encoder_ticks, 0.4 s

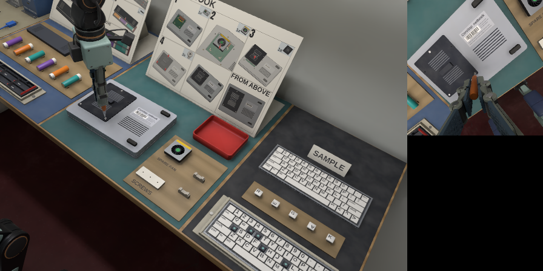R joints -14 28 -18 116 13 38 11, 459 -10 112, 0 0 -100, -40 -91 1, 11. Torso joints 371. Base. Camera 21 -596 739, 59 35 -73, 59 -80 9
1889,2365,1842,3370,2198,2482,2176,11,371,0,0,2048

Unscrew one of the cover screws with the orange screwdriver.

2006,2358,1973,3368,2105,2472,1656,6,370,0,0,2048
